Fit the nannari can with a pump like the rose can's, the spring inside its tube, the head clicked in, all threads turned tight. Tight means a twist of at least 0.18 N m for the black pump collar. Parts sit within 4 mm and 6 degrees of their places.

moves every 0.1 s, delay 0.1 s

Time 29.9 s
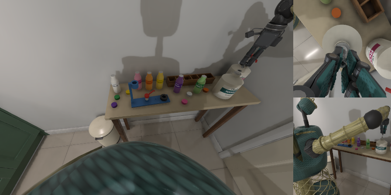C549 R642571376500600500571500571010e656521257

R500512500
R500511500
R499510500
R499509500
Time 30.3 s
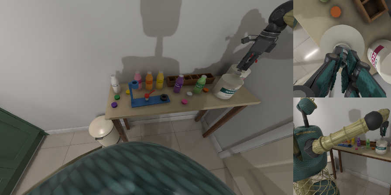C549 R642576376500600500571500571010e656522257

Re503506499
hold
R500500500
hold
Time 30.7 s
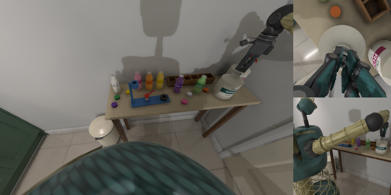C549 R642578376500600500571500571010e657524257

R499500500500500500515
hold
hold
hold
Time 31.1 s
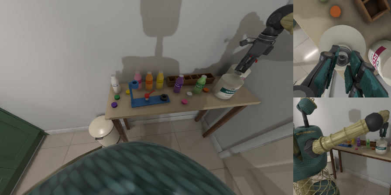C549 R642578376500600500571500571025e657524257

hold
hold
hold
R499492500
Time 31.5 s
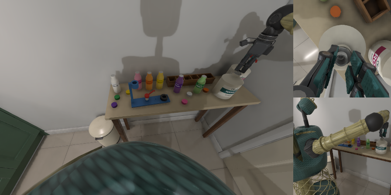C549 R642578376500600500571500571025e657524257

R498483500
R491474499500499500500
R480472498500497500506
R462480495500495500500e494489501
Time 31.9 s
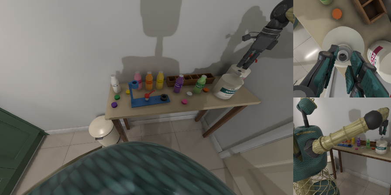C549 R638569375500600500569500572027e655519257

R446491493500494500509e494491503
R438497492500493500500e492491505
R435499492500493500505e490490508
R434500491500493501500e488490511
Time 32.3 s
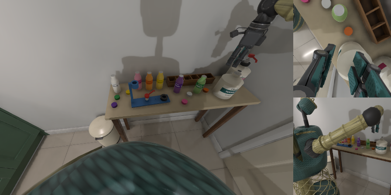C549 R613567372501600500562499579042e652515259

R435499492500493501505e487490513
R435500492500493501500e485491516
R435500491499493501505e483490518
R435500491499493501500e480489519
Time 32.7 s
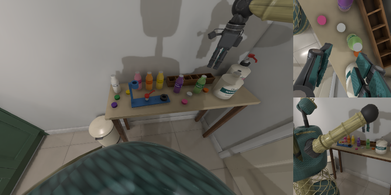C549 R585567369500600500553500585052e645510265

R435499492500493500505e478489520
R435500492500492500500e477490522
R435501492500492501504e475491523
R436504492500493501500e474493524
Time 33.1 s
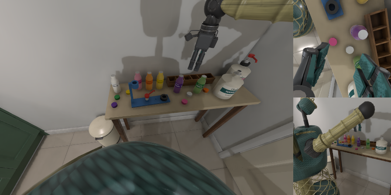C549 R557567366501600500543500590062e635505275

R440511492500494501503e474496525
R447523493500494501500e477501525
R457536495500495501500e482508525
R472546496500497501500e490515522
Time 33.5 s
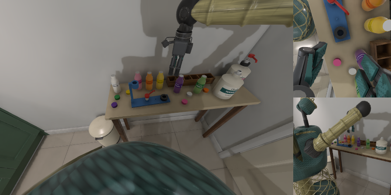C549 R534576363501600500535500594065e625505286

R485552498e496519518
R494554499e500521516
R499553500e502522514
R500547500e503520512
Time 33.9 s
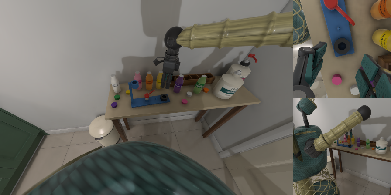C549 R530596362500600500534500594065e623511291

R501541499e501518511
R500530499e501513508
R500519500e500509505
R500509500
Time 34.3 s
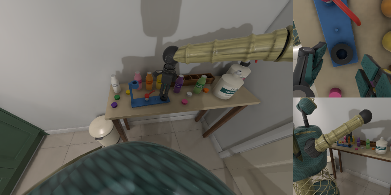C549 R530613362500600500534500594065e624520297

hold
hold
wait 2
R501507500
R502514499
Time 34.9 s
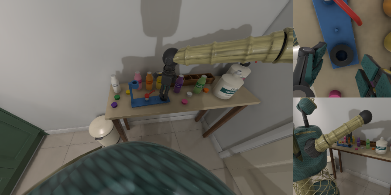C549 R530614363500600500534500594065e624520297

R501520499
R501521500e501512506
R501519500e501512506
R500515500e500508504
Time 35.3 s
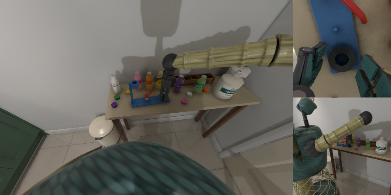C549 R531622362500600500534500594065e624525299

R500507499e499504502
hold
R500499500
hold
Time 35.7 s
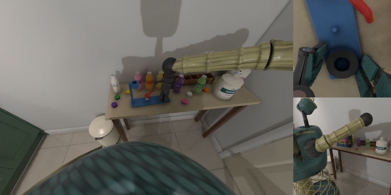C549 R531625362500600500534500594065e624525299

R500500500500500500475
R500500500
hold
hold
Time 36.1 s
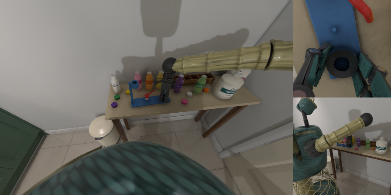C549 R531625362500600500534500594050e624525300

hold
hold
R500492500
R500483500
R500472500e501488493
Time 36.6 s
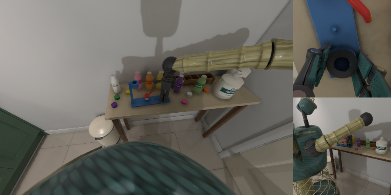C549 R531623362500600500534500594050e624525299

R499464500e501485491
R500455500e500481488
R499448500e499478486
R500445500e498477486
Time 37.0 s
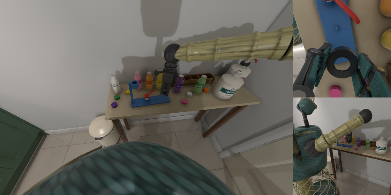C549 R531603362500600501534500594050e625515293

R501445501e498478486
R505446501e500479485
R512447502499501500500e502481483
R527453504499504500500e510486479
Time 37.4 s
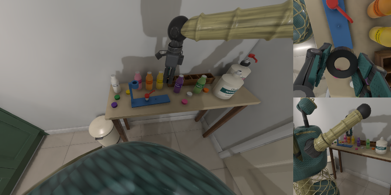C549 R533579363500600500535500594050e625506286

R542463506500506500500e518493476
R555478508500507500500e524500474
R562491508500508499500e527506475
R564499509500509499500e527509476
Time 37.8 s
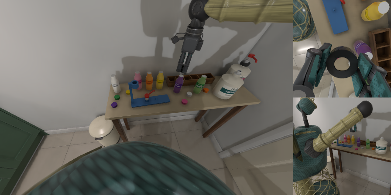C549 R555568365500600500544500590050e635506275

R565500509500509499500e525509477
R566501509500509499500e523510478
R566501509500509499500e521510479
R565501509500509500500e519511481
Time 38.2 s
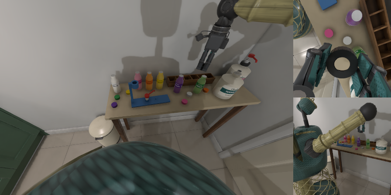C549 R584568369499600500556500583050e645510265

R565500509500509499500e517510483
R565500509500509499500e514509486
R565500510500509499500e512509488
R564500509500509499500e511510490
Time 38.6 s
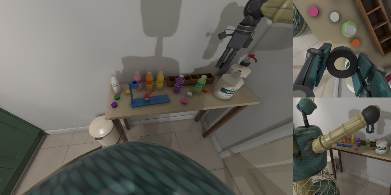C549 R612568372499600499567501574050e652515259

R562500509501508499500e509509493
R554501508501507499500e506507495
R544501506500506499500e504506498
R530500505500505499500e502504500
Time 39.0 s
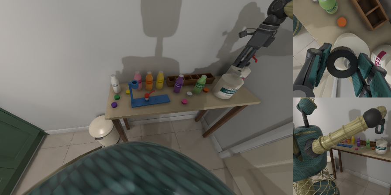C549 R636568375499600500574501567050e655518256

R519499504e501502501
R508499502500501499500
hold
R499500501
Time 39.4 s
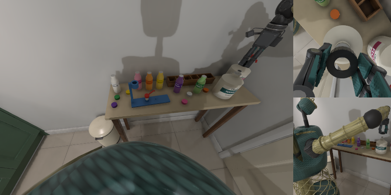C549 R642568375499600500576501565050e655519257

hold
R499501500
R499507500
R500514500
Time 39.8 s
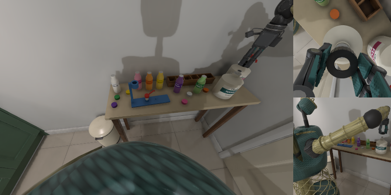C549 R641570376500600500576500565050e655519257

R500521501
R500524501e505511500
R500521500e505510500
R500515500e504507499
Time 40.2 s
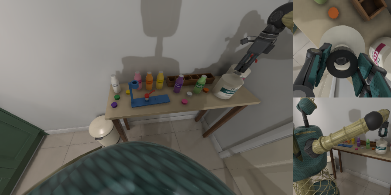C549 R642579376500600500576500565050e657523257

R499510500
R499509500
R500508500
R500507500
